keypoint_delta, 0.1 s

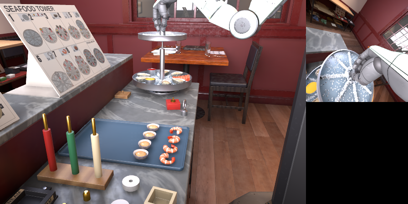R 40 89 1220, 3 99 9, -41 -7 91, 14, tips 19 39 147, 30 68 149, 8 77 150, -13 52 67. Base. Camera 404, 0 36 93, 100 0 0

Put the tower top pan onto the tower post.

R501517500494499513506501488t500521492i499495498m499484492r500500500 B500500500
